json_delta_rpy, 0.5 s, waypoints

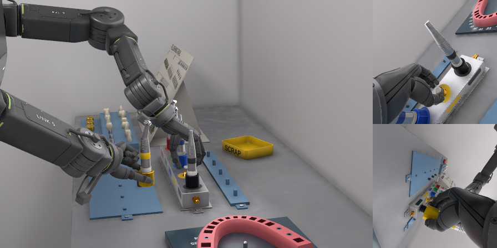R 423 -260 108, 84 19 -50, -21 98 1, 25, tips 13 20 105, 21 58 105, 5 58 106, -8 36 47, -19 35 42. L 541 -70 63, 0 1 -100, -98 22 0, 23, tips 13 -21 105, 18 -57 106, 4 -57 105, -10 -57 102, -23 -59 92. Base. Camera 329 -1433 514, 15 96 -25, 99 -16 -3

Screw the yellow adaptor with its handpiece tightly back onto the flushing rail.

{"right": {"position": {"x": 6.6, "y": 26.7, "z": -0.1}, "rotation": {"roll": -0.4, "pitch": 0.1, "yaw": -4.4}, "grip": 0.13, "thumb": {"thumb_x": 2.4, "thumb_y": 21.2, "thumb_z": -6.4}, "index": {"index_x": -2.6, "index_y": -11.3, "index_z": -3.6}, "middle": {"middle_x": -0.3, "middle_y": -8.7, "middle_z": -2.7}, "ring": {"ring_x": -0.1, "ring_y": -0.3, "ring_z": -0.1}, "little": {"little_x": 0.3, "little_y": 0.0, "little_z": 0.4}}, "left": {"position": {"x": 0.1, "y": -0.1, "z": 79.8}, "grip": 0.36, "thumb": {"thumb_x": -0.1, "thumb_y": 4.8, "thumb_z": 0.0}, "index": {"index_x": 0.0, "index_y": -4.9, "index_z": 0.0}, "middle": {"middle_x": 0.0, "middle_y": -4.5, "middle_z": 0.0}, "ring": {"ring_x": -0.8, "ring_y": -5.1, "ring_z": 0.0}, "little": {"little_x": 0.0, "little_y": -4.8, "little_z": 0.0}}}
